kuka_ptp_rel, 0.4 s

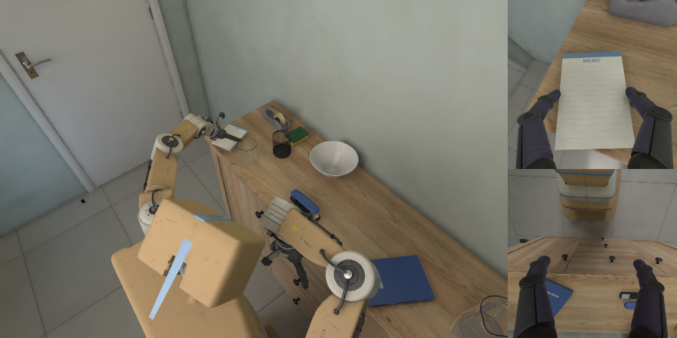R joints 119 -16 -88 89 -84 26 107, 282 36 166, 0 0 -100, 0 100 0, 126, tips 0 -74 146, 0 74 147. L joints 87 66 -114 40 -27 15 -167, 506 742 31, 60 23 -77, 36 -93 0, 99, tips 0 59 146, 0 -56 147. Torso joints 434. Camera -1 -316 1131, 33 57 -76, 81 -58 -8

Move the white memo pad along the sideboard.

R: PTP_REL {A1 0.00, A2 -0.03, A3 -0.04, A4 -0.08, A5 0.01, A6 0.02, A7 -0.06}
L: PTP_REL {A1 1.82, A2 0.46, A3 -0.20, A4 0.78, A5 -1.52, A6 -0.42, A7 -0.70}
L: GRIP(83.9)
